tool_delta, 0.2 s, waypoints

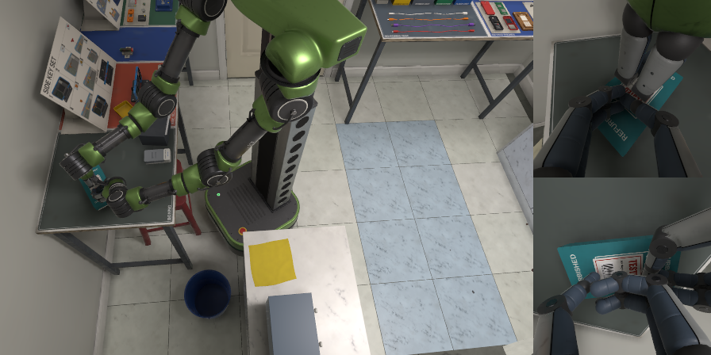R -591 1272 614, 2 100 -4, 58 -5 -81, 2, tips 0 -40 145, 12 -21 106, -12 -21 106. L -568 1270 579, -75 63 19, 25 0 97, 0, tips 0 5 144, 12 -4 146, -12 -3 143. Base. Camera 1332, 6 89 46, 100 -6 0

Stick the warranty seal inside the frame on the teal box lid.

R500510504499500500498t500512499i500500501m500500501 L492502506500498500500t500499500i500501500m500497503 B500500500
